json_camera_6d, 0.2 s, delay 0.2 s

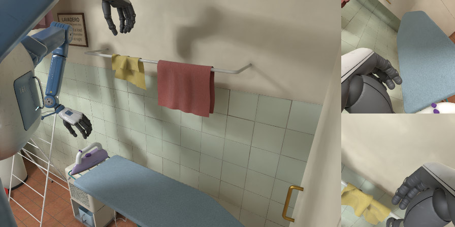R -254 -410 1126, 8 87 49, 55 -45 71, 30, tips 21 41 176, 30 92 178, 6 93 178, -18 93 173, -39 96 155. L -593 142 1506, 22 82 53, -91 -3 42, 70, tips 21 -21 177, 30 -112 178, 6 -112 178, -18 -113 172, -39 -116 155. Camera 1842, 0 -92 -39
{"right": {"position": [-0.254, -0.410, 1.126], "rotation": [-0.833, -0.208, 0.512, 0.547, -0.447, 0.708], "gripper": 0.030, "thumb": [0.021, 0.041, 0.176], "index": [0.030, 0.092, 0.178], "middle": [0.006, 0.093, 0.178], "ring": [-0.018, 0.093, 0.173], "little": [-0.039, 0.096, 0.155]}, "left": {"position": [-0.593, 0.142, 1.506], "rotation": [-0.360, 0.575, -0.735, -0.907, -0.030, 0.421], "gripper": 0.070, "thumb": [0.021, -0.021, 0.177], "index": [0.030, -0.112, 0.178], "middle": [0.006, -0.112, 0.178], "ring": [-0.018, -0.113, 0.172], "little": [-0.039, -0.116, 0.155]}}

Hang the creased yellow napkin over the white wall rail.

{"done": true}
